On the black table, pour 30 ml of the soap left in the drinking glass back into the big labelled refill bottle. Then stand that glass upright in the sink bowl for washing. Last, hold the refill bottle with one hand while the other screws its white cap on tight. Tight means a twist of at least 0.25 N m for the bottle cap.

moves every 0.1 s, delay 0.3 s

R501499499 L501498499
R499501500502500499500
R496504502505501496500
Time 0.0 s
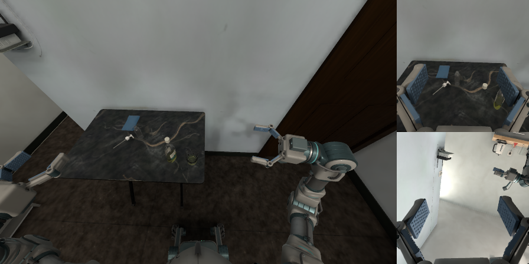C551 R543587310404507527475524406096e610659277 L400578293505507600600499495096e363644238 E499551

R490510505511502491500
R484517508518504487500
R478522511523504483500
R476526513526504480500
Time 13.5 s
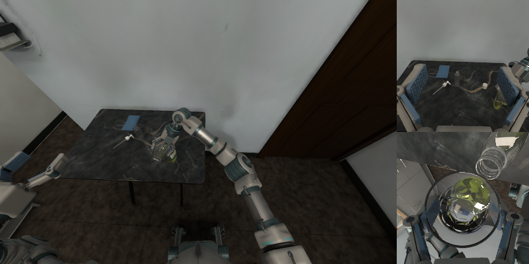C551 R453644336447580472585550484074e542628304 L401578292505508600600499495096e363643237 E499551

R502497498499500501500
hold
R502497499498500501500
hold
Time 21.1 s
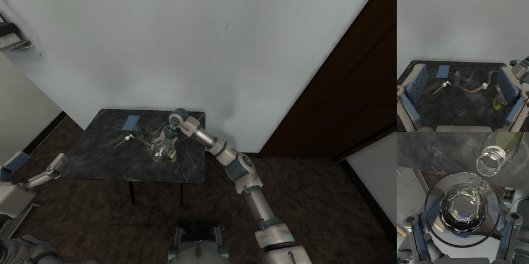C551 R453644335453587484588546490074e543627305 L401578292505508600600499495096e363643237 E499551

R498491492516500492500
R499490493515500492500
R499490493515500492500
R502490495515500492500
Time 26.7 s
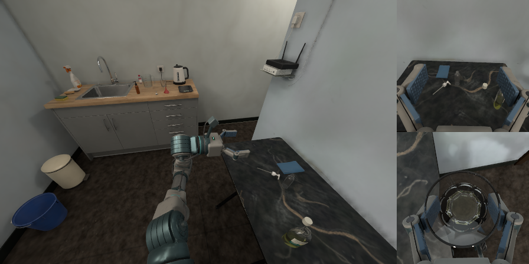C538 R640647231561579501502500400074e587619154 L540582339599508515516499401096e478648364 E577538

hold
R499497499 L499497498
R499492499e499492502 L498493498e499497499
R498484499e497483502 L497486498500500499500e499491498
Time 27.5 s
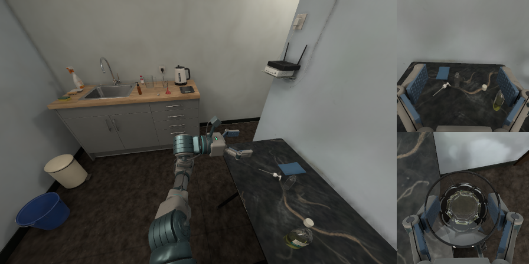C538 R643647231561579501502500400074e588619154 L542582339599507515515499401096e480649365 E577538

R499477499e496476504 L499478499e498482498
R499480498e496478503 L500479498e498484498
R499477498e496476503 L500476498e497481498
R499476499500500500500e496475504 L499477498e498481498
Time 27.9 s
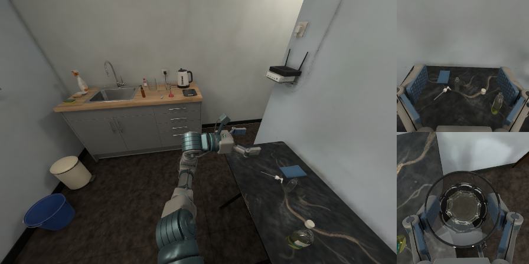C538 R650645233562579501502500400074e593616156 L549581341599507515515499401096e486648367 E577538

R498477499e497476504 L498477499e499481498
R499478499e497477504 L499477499e498481498
R499478499e497476504 L500477499e498480498
R499478499e497476504 L500478499e498481498
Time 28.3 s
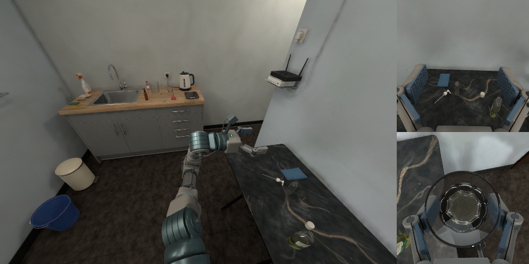C538 R656646234562579501502500400074e597615157 L555581342599507515515499401096e490648367 E577538

R499479499e497478503 L500479499e499483498
R499483499500500501500e498480503 L500483499e501487497
R499490498e499485503 L500490498e502494496
Le500500497
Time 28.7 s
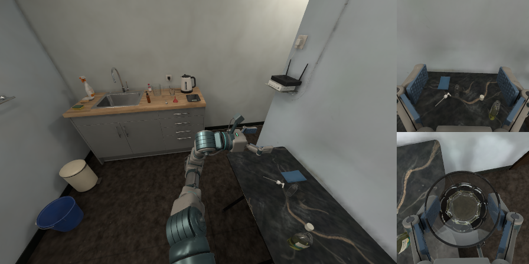C538 R661646235562579501502500400074e601614159 L560582344599507515515499401096e494649368 E577538

hold
R499498499
R499497499
hold
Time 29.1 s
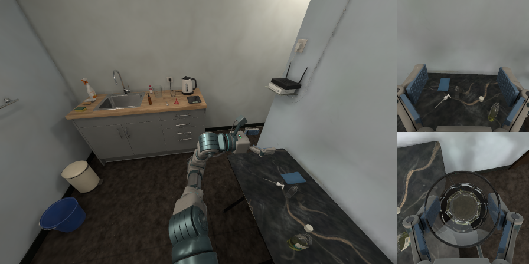C538 R663649236561579501502500400074e602613160 L563584344599507515515499401096e496651367 E577538

B500501501
B499506505
L498498499500500501500 B499513512
B498522519
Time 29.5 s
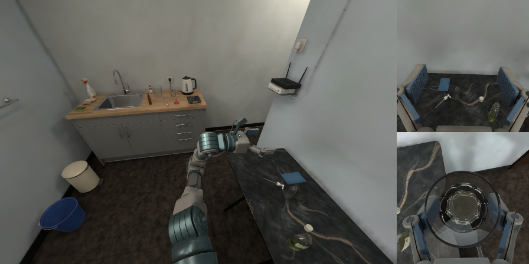C538 R663649236561579501502500400074e602613160 L563584344599507515515499401096e496650367 E577538

B497530526
B495537533
B494543540
B493549545
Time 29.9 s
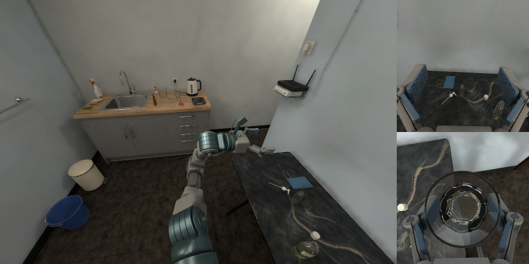C537 R663649237561580502502501400074e601613161 L562583345598508515515500401096e496650370 E577538

B493554550
B491559555
B490563559
B490566561
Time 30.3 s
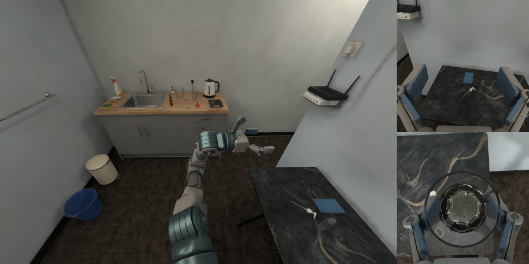C537 R662649238561579501502500400074e601613158 L562584346599508515515499401096e499651366 E577538

B490569563
B489571565
B488571566
B489570566
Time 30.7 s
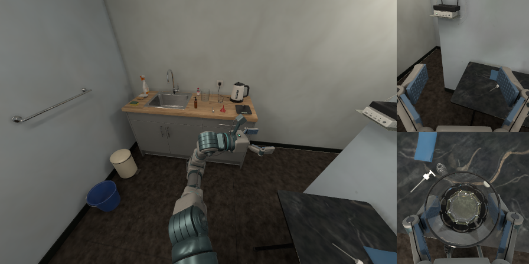C538 R663649237561579501502500400074e601613155 L562584345599508515515499401096e500650365 E577538

B489570565
B490568563
B490565560
B491561557
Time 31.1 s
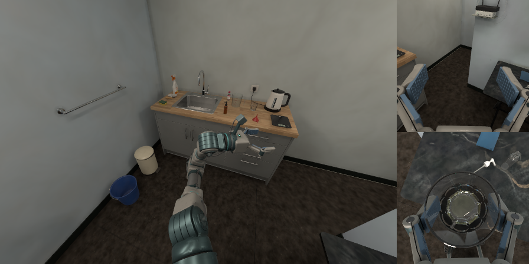C538 R663649236561579501502499400074e601613153 L562584344599508515515499401096e500650363 E577538

B491557553
B492552548
B494546542
B495539537
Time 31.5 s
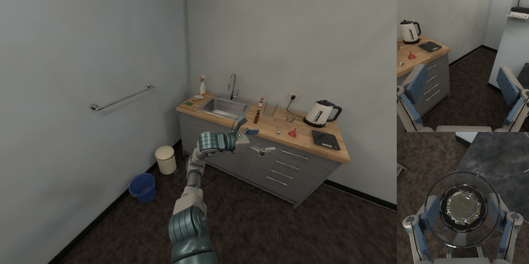C538 R663649235561579501502499400074e601613153 L563584343599508515515498401096e499649363 E577538

B496532530
B497525523
B498518516
B499510509
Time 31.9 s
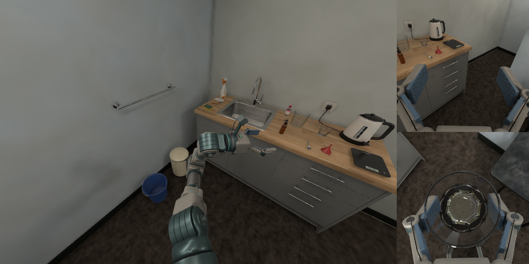C538 R663648234561579501502499400074e602613153 L563584342599508515515498401096e498649363 E577538

B501504504
B504504506
B509510512
B514517520
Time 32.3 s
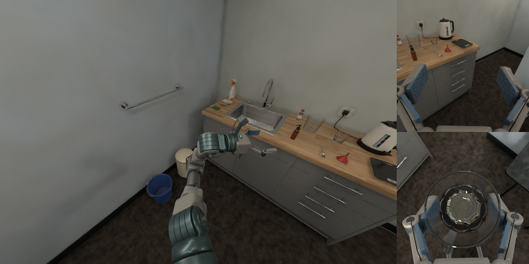C538 R664648233561579501502499400074e602613155 L563584342599508515515498401096e496648365 E577538

B519524527
B524530533
B528535539
B531539545
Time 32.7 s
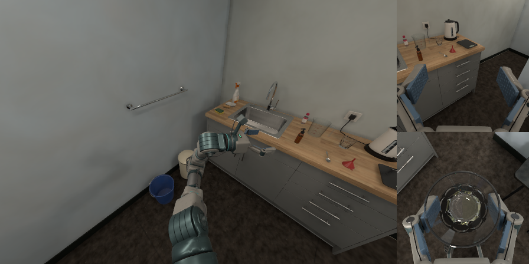C537 R663649237561579502502501400074e600613161 L563583345599508515515500401096e496650370 E577538

B534543550
B537546555
B539549559
B541552562
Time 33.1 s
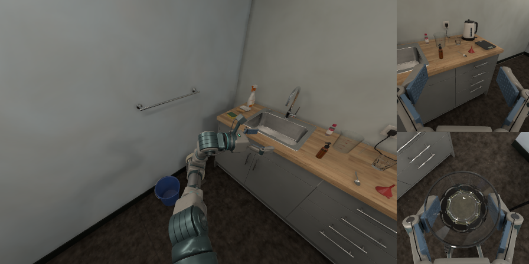C537 R663649237561579501502500400074e599613158 L562584346599508515515499401096e497651366 E577538

B543555564
B544557565
B544557566
B544557566
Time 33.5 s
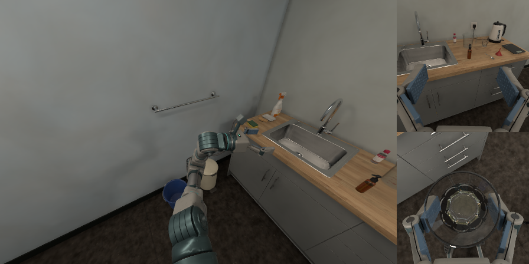C537 R663649237561579501502500400074e598613156 L562583345599508515515499401096e497650366 E577538

B543557565
B542555563
B541552561
B539549558
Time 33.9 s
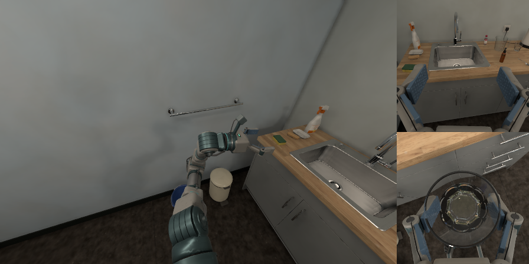C538 R663649236561579501502500400074e598613155 L562584345599508515515499401096e496650365 E577538

B536546554
B533542549
B530537544
B526532538
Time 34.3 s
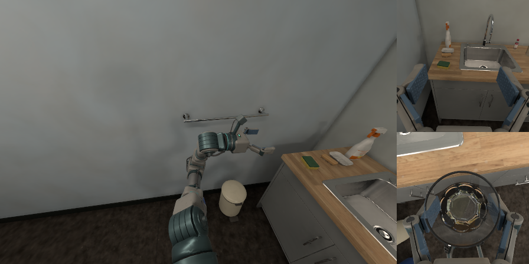C538 R663649236561579501502499400074e598613155 L562584344599508515515499401096e496650364 E577538

B522527531
B517521525
B512515518
B508509511
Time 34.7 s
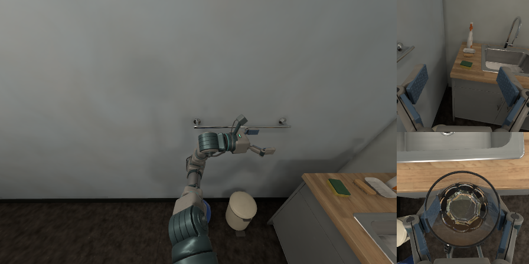C538 R663649235561579501502499400074e600613155 L563584343599508515515499401096e496649364 E577538

B504504505
B508500501
B520499499
B534500500
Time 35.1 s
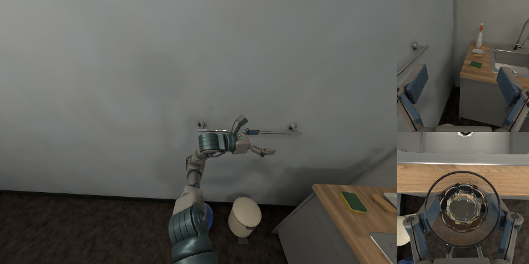C538 R663648234561579501502499400074e602613156 L563584342599508515515499401096e495649365 E577538

B545501500
L505501504500500500500 B554501500
B560500500
B563500500
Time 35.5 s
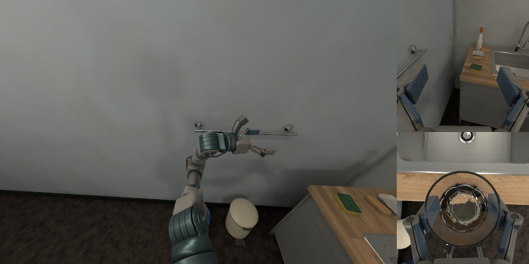C538 R664648235561579501502500400074e601613159 L564583344599508515515499401096e495649368 E577538

B562500500
B558500500
B550499500
B540499500
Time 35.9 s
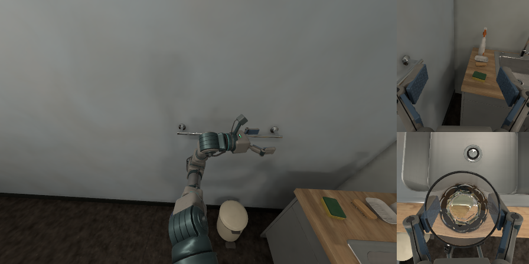C538 R663649236561579501502500400074e599613159 L563584344599507515515499401096e493650366 E577538

B528500500
B515500500
hold
hold
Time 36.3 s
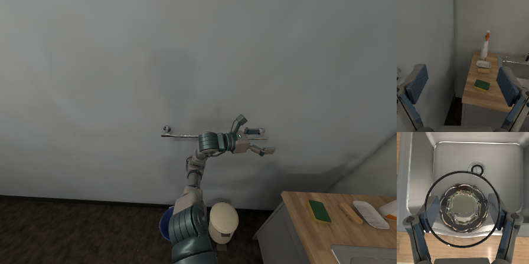C538 R662649235561580501502500400074e599613159 L562584344599508515515499401096e492650367 E577538

hold
hold
hold
hold
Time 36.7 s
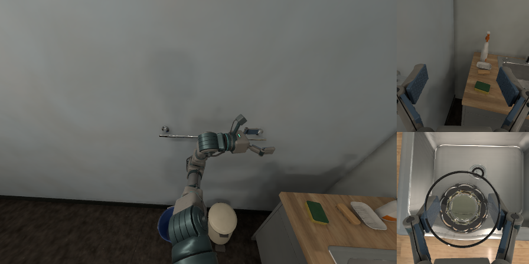C538 R663648236561579501502500400074e602613160 L562583344599507515515499401096e496650367 E577538

hold
hold
E493500
E475501
